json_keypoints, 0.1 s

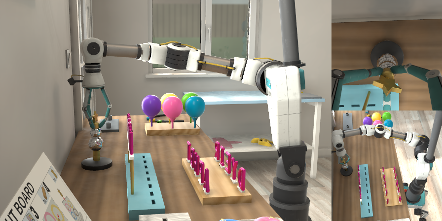R 736 -9 162, 0 0 -100, -31 -95 0, 19, tips 0 -15 198, 15 7 199, -14 9 199. Base. Camera 283 1389 493, 13 -97 -19, -99 -13 0
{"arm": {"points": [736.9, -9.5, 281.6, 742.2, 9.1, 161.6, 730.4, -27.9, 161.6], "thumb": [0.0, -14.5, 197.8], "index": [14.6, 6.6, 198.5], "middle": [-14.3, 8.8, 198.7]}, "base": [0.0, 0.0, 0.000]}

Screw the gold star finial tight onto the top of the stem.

{"arm": {"points": [737.5, -9.9, 281.4, 747.1, -2.8, 161.4, 726.9, -15.7, 161.4], "thumb": [0.0, -1.9, 193.2], "index": [-6.0, -0.6, 191.4], "middle": [4.2, -4.2, 190.8]}, "base": [0.0, -0.1, 0.000]}
